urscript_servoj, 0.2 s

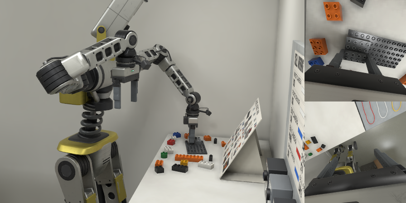R joints 113 68 -78 134 -59 107 -109, 270 -240 371, 0 0 -100, 0 -100 0, 110. L joints 6 97 -53 100 -91 44 -149, 257 516 30, -1 0 -100, 40 -92 -1, 63. Torso joints 475. Base. Camera 934 -1532 687, -39 89 -21, 91 40 1
servoj([1.9764, 1.1921, -1.3543, 2.3332, -1.0328, 1.8759, -1.8988]) # right
rq_move(0) # right
servoj([0.1110, 1.6861, -0.9164, 1.7473, -1.5911, 0.7695, -2.6065]) # left
rq_move(110) # left
set_torso([0.475])
set_base([0.000, 0.000, 0.0000])

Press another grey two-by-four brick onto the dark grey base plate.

servoj([1.9748, 1.1925, -1.3553, 2.3345, -1.0343, 1.8747, -1.8986]) # right
servoj([0.1075, 1.6725, -0.9183, 1.7361, -1.6000, 0.7656, -2.6064]) # left
rq_move(135) # left
set_base([0.000, 0.000, -0.0002])
